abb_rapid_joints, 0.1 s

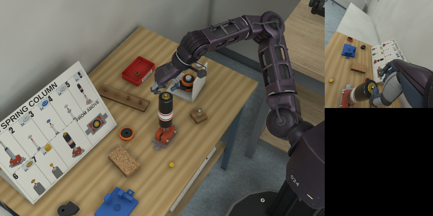R joints 51 128 -39 114 108 -60 16, 299 -470 282, 0 0 -100, 96 -28 0, 19, tips 14 17 91, 14 61 92, 5 37 62, -8 33 54, -18 33 49. Torso joints 541. Base. Camera 752 194 1283, -33 -50 -80, -83 55 0
MoveAbsJ [51.4,127.9,-39.5,114.0,108.0,-60.5,16.4], vmax, fine, tool0;
g_MoveTo 19.2;
Set_thumb [13.8,17.3,90.9];
Set_index [13.6,61.5,91.8];
Set_middle [5.5,36.8,62.2];
Set_ring [-8.4,33.5,54.5];
Set_little [-17.8,32.6,49.4];
Set_torso [541.0];
Set_base [0.0,0.0,0.0];

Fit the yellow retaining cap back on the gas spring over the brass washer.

MoveAbsJ [47.5,125.8,-34.9,115.9,106.6,-60.0,20.6], vmax, fine, tool0;
g_MoveTo 19.1;
Set_thumb [13.6,17.0,90.9];
Set_index [13.4,61.1,91.8];
Set_middle [5.5,36.7,61.5];
Set_ring [-8.5,33.5,54.6];
Set_little [-17.6,32.6,49.9];
Set_base [0.0,-0.1,0.0];
